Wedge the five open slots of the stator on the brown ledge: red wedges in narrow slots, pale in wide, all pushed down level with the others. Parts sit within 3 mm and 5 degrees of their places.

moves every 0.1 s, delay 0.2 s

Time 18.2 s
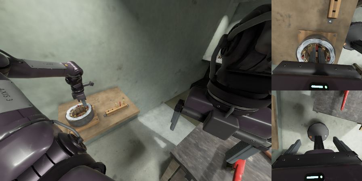C534 R536557277500600500579500439110e571486203 L405619370500600500555500417006e402519300

L500517498
L500510498
hold
L500500498
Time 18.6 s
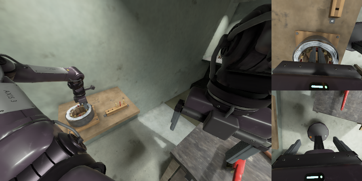C534 R536557277500600500579500439110e570486204 L405625371500600500555500417006e401522302

L500495498
L500494498
hold
hold
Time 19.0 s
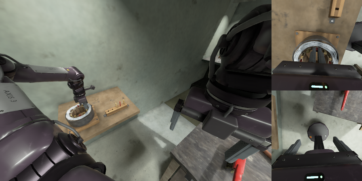C535 R536557277500600499579500439110e571486203 L406625370500600499555499417006e401522301

hold
L500494498500500500510
L500494498500500500507
hold
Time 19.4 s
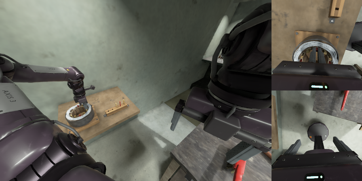C535 R536557276500600500579500439110e571486202 L406625370500600500555500417006e401521301

hold
hold
hold
L500501499
